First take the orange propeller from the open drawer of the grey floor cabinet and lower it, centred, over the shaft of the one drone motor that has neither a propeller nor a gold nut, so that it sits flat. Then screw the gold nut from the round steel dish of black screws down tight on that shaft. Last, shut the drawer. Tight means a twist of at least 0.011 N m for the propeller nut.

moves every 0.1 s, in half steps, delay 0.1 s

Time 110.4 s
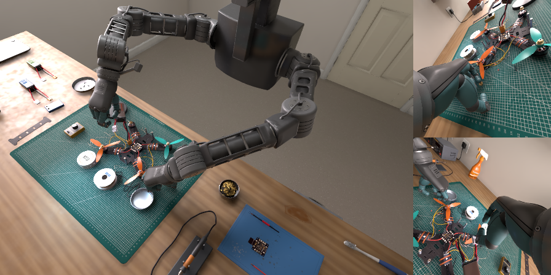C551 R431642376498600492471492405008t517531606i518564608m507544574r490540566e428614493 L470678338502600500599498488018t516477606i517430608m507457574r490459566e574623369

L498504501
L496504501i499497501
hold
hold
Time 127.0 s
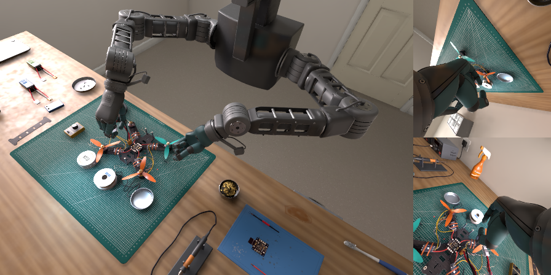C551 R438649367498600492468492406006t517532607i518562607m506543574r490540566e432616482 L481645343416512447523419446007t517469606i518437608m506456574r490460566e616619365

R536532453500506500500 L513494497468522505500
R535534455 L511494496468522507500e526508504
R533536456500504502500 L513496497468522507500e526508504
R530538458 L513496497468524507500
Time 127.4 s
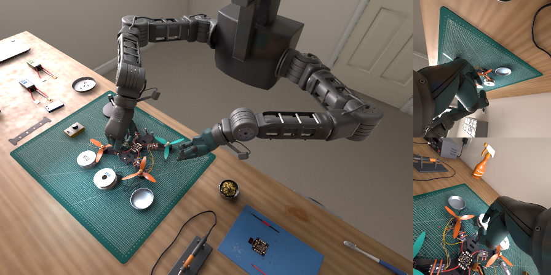C551 R444654359498600493465492407006t517532607i518562607m506543574r490540566e436617475 L483644343409500459519411459007t517469606i518437608m506456574r490460566e619621365

R527536463 L513494497470524505500
R521534470 L512494494470524505500
R516526477 L512494494470522507500
R510522484 L509496496472518506500
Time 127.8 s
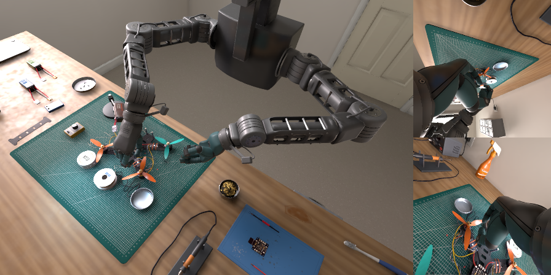C551 R450662351497600493464492407006t517532607i518562607m506543574r490540566e442620466 L486642343403487478517404478007t517469606i518437608m506456574r490460566e625625366

R507516489 L509496498479514503500
R505510495 L504496499487510501500
hold
R500500500
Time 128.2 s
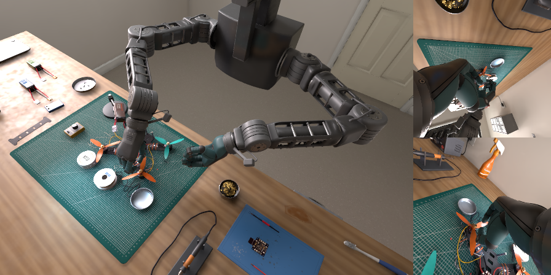C551 R452665349497600492464492407006t517532607i518562607m506543574r490540566e443621465 L487641343402483489518402489007t517469606i518437608m506456574r490460566e626627366

hold
hold
Lt504498501i499497501m500500501
Lt524487503i498480509m499498517r500501507
Lt542470496i498451508m498474544r498492533
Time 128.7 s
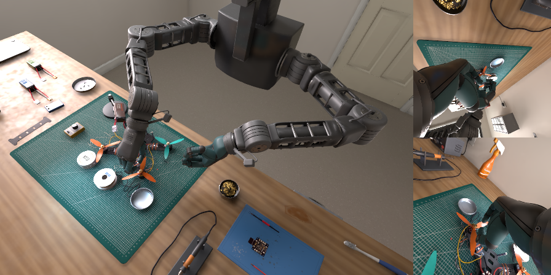C551 R452665349497600492464492407006t517532607i518562607m506543574r490540566e443621465 L487641343402483489518402489007t520468607i517435609m506457575r490460566e626627366

Lt543454482i505433493m497422545r495451553
Lt523446470i507444481m499394509r492407532
Lt497453470i509469481r494409501
Li506489491m501464478r499446482
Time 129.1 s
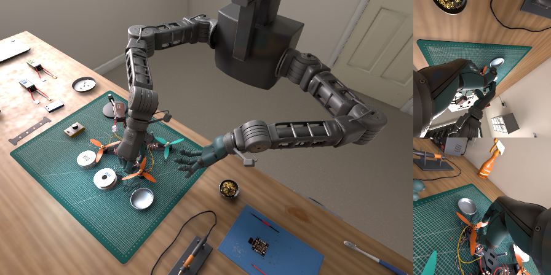C551 R452665349497600492464492407006t517532607i518562607m506543574r490540566e443621465 L487641343402483489518402489036t570416587i521364604m503365619r483393620e626627366

Lt489489493i504499499m501494494
Lt495502505i503506507m500525516r501506504
Lt495512513i503519516m500581516r503554517
Lt488518517i502524518m501606477r506595491
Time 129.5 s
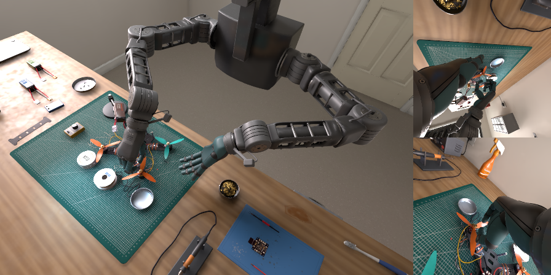C551 R452665349497600492464492407006t517532607i518562607m506543574r490540566e443621465 L487641343402483489518402489020t556399578i527362603m504364617r483367608e626627366

Lt479520513i502519512m501578441r506587451
Lt482513507i501510505m501531445r504546443
Lt489508503i500508504
Lt497503501m500500493
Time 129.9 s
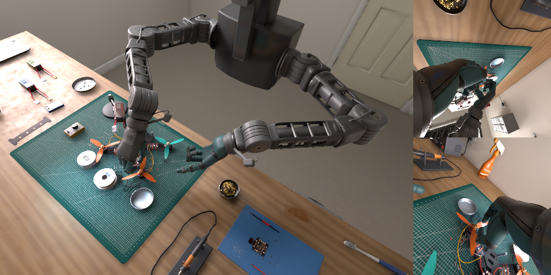C551 R452665349497600492464492407006t517532607i518562607m506543574r490540566e443621465 L487641343402483489518402489000t535419594i529385618m505460568r490464567e626627366

Lt500502501r500499494
R500502498 L489506504i500502501
R503508495 L473516508t500501500
R506514491 L458528513t499501500
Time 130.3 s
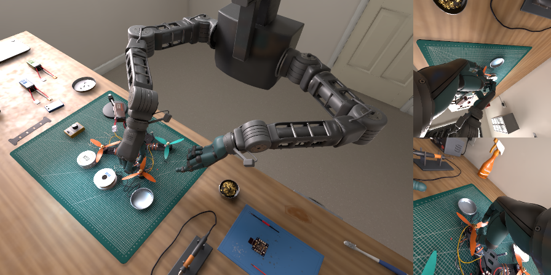C551 R452665348497600492464492407006t517532607i518562607m506543574r490540566e443621465 L486642344402483489518402489000t534421595i529390621m505460564r490463559e624627366

R506518491 L447532514
R506516493 L447534514
R503514495 L456528512
R503510497 L471520510
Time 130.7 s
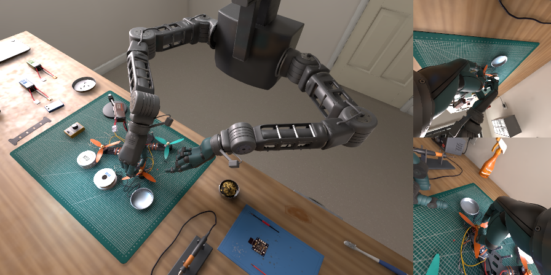C551 R453668347497600492464492407006t517532607i518562607m506543574r490540566e444623463 L476648347402483489518402489000t533422595i529390622m505460564r490463559e615628364

R502508499
R502506500 L498502501
R500506500
hold
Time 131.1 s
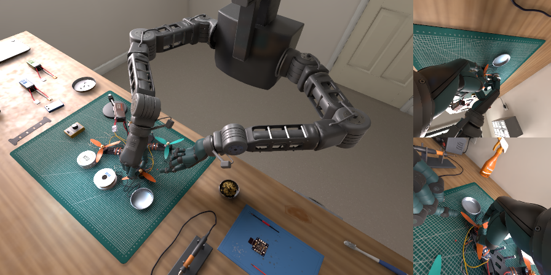C551 R453670347497600492464492407006t517532607i518562607m506543574r490540566e444623463 L473650347402483489518402489000t533422595i529390622m505460564r490463559e614628363

hold
hold
R500500500 L494510501e496498499
R498500501t500505500i500496501 L489522502e486496499
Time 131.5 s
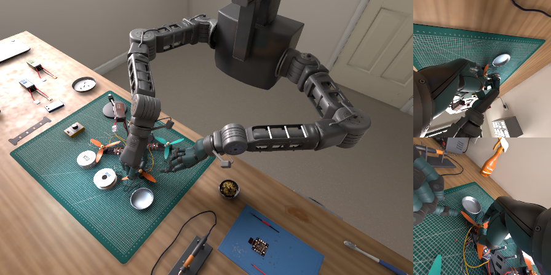C551 R453670346497600492464492407006t517532607i518562607m506543574r490540566e444623463 L473650347402483489518402489000t533422595i529390622m505460564r490463559e613628363

L481536502e482506498
Ri500495500 L475542500e470512497
Rt500498500i501494500 L469532501e468512497
Rt500497499i500497499 L465520500
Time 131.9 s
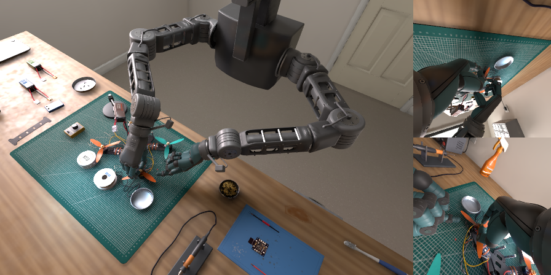C551 R453671347497600492464492407000t517535607i518558608m506543574r490540566e444623463 L469657348402483489518402489000t533422595i529390622m505460564r490463559e610628363

Rt501500498 L467508499
Rt501504497i501497497m500500497r500500497 L476506498
Rt501507497i501495496 L487502501
Rm500500497r500500497
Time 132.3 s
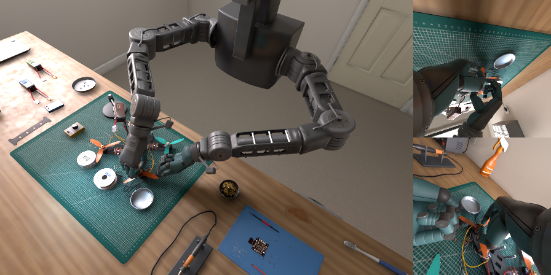C551 R453670347497600492464492407000t518536605i519555607m507543572r490540564e444623463 L463659348402483489518402489000t533422595i529390622m505460564r490463559e603630363

Rt500504499i501495498m500500497r500500497
Rt500502500i500497500m500500497 L500500500
Rm500500497r500500497
Rm500500497r500501497
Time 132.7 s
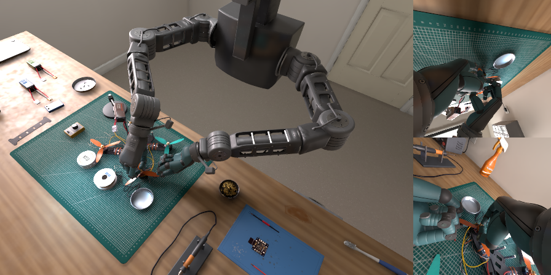C551 R453670347497600492464492407000t517535606i519555608m507544569r490540561e444623463 L463659348402483489518402489000t533422595i529390622m505460564r490463559e603630363

Rm500500497 L497500497
L490500491
L482500488
L479502491
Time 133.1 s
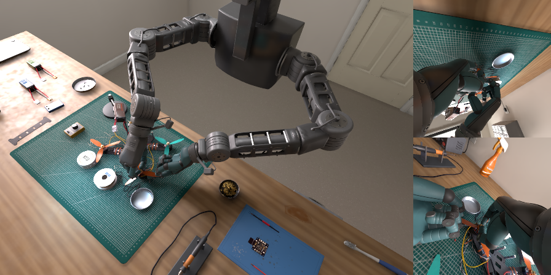C551 R453670347497600492464492407000t517535606i519555608m507544565r490541558e444623463 L461659346402483489518402489000t533422595i529390622m505460564r490463559e601631363

L485502501
L497500512
L508500516
L510500521
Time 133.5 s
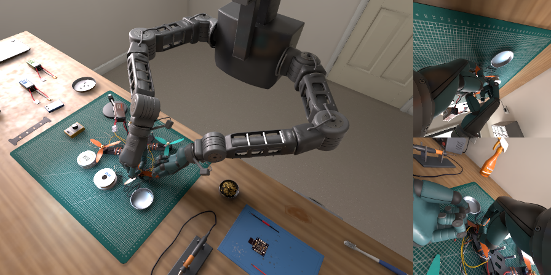C551 R453670347497600492464492407000t517535606i519555608m507544565r490541558e444623463 L460659347402483489518402489000t533422595i530390621m505460564r490463559e600630363

L503500521
Rt501503499i501497498m500501499r500501499 L499500520i499500500
Rt501502499 L495500519
L493500519
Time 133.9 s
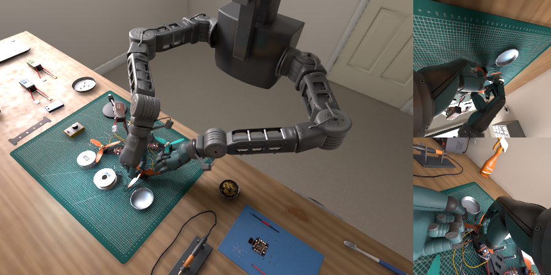C551 R453670347497600492464492407000t517535606i519555608m507544565r490542558e444623463 L460659351402483489518402489000t533422595i529390621m505460564r490463559e600629363

L494500517
Rt501503499i500496498 L498500516
Ri500497498m500500499r500501499 L509500506e508496500
Rt500502499 L518502486e518490500
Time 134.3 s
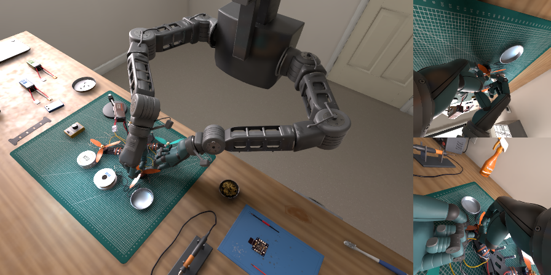C551 R453670347497600492464492407000t518536606i519555607m507545564r490543557e444623463 L460659354402483489518402489000t533422595i528390621m505460564r490463559e600629363

Rm499500500 L520500476
Rm500500501r500499501 L512498482
hold
Rt501502499i500498499
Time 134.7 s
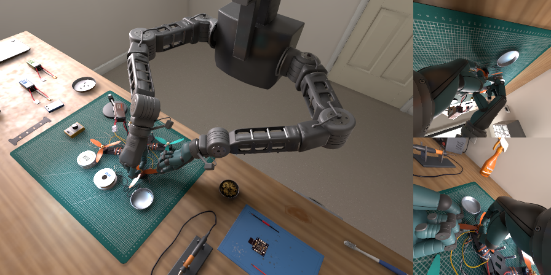C551 R453670347497600492464492407000t517535606i519555607m506544564r490543557e444623463 L463658351402483489518402489000t533422595i528390621m505460564r490463559e602628363

hold
L498502500
L493502484
L489500467
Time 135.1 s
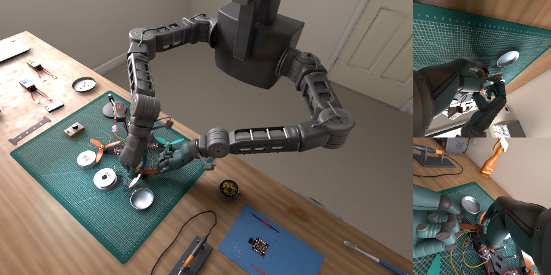C551 R453670347497600492464492407000t518536605i519555607m507544565r490542558e444623463 L462659351402483489518402489000t533422595i528390621m505460564r490463559e602628363

Rt501503500i501497499 L485500468
L481500485
L489500504
Rt500503499i500496499 L501498513
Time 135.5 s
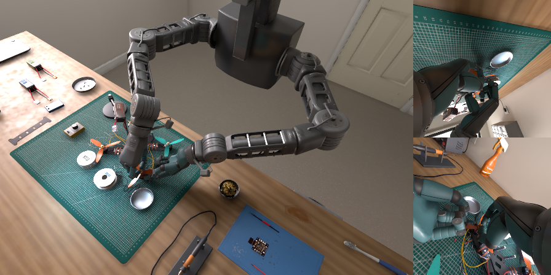C551 R453670347497600492464492407000t518536606i519555608m507545565r490542558e444623463 L459659346402483489518402489000t533422595i529390621m505460564r490463559e599630363

L508500516
Ri500496498 L506500518
Rt501504498 L502500517i499501500
Rt501505498i501495497m500500499r500501499 L500500516
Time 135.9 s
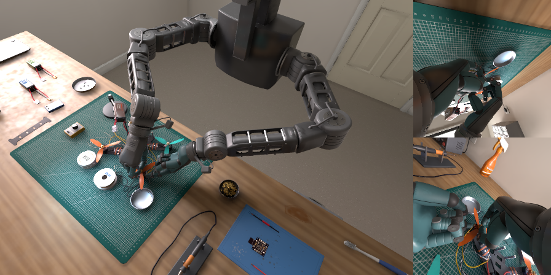C551 R453670347497600492464492407000t517536606i519555608m507545565r490542558e444623463 L461659349402483489518402489000t533422595i529390621m505460564r490463559e600628363

Rt501503499i501497498 L498500516i499501500
L496500516
Rm500500501r500499500 L501500515
Rr500499501 L508500510
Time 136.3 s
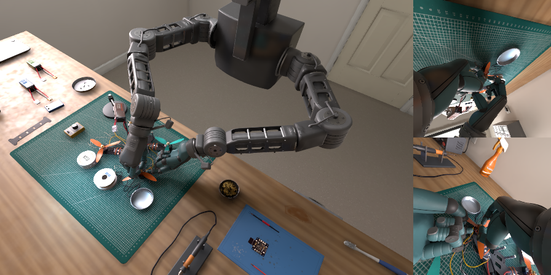C551 R453670347497600492464492407000t517536606i519555608m507545564r490543557e444623463 L460659352402483489518402489000t533422595i529390621m505460564r490463559e600628363

L512500493e508492500
L514502475
Ri500496498 L508500473
L505500487
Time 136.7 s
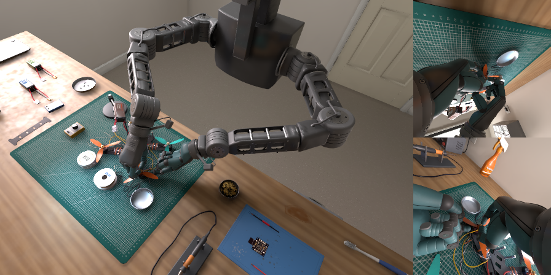C551 R453670347497600492464492407000t517536606i519555608m507545565r490542558e444623463 L463659349402483489518402489000t533422595i528391621m505460564r490463559e602627363

Rt501503498
Rt501503499i501497499m500500499r500501499
hold
Rt500502499m499500500r499500500
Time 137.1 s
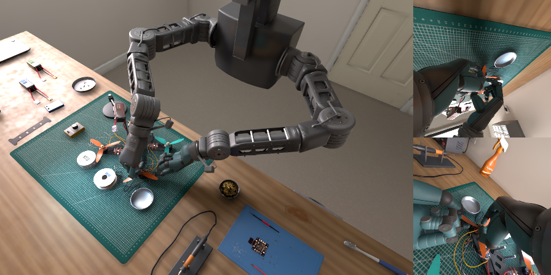C551 R453670347497600492464492407000t518536606i519555608m507545564r490543557e444623463 L463658349402483489518402489000t533422595i528391621m505460564r490463559e602627363

Rt500501500i500499500m500500501r500499501
Rt500499500i499501500
Rt500497500i499503500
Rt500496500i499504499
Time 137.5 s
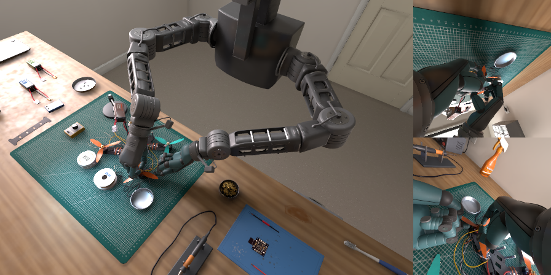C551 R453670347497600492464492407001t517535606i519556608m507545565r490542558e444623463 L463659349402483489518402489000t533422595i528391621m505460564r490463559e602627363

hold
Rt501500500i499503500m500500502r500500501
Rt500501500i500502500m500499505r500499504
Rm500500506r500499505
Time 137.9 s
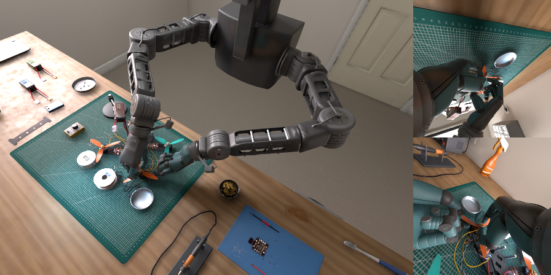C551 R453670347497600492464492407005t518533606i518560608m507544567r490542559e444623463 L463659349402483489518402489000t533422595i528391621m505460564r490463559e602627363

R500502500i500501500m499500506r500499505
R500504500t500504500i501496500m499500505r500499505
Rt500505500i500496500
R500502500i500495500
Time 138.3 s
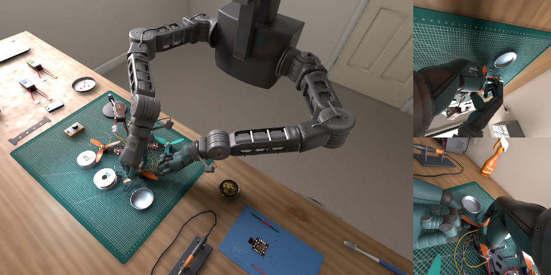C551 R453671347497600492464492407000t518535606i519558608m506544574r490540566e444623463 L463659349402483489518402489000t533422595i528391621m505460564r490463559e602627363

Rt500498500i500495500
Ri500498500
Rt500500499i500498499m500500499r500500499
Rt501505498i501496497m500500497r500500497
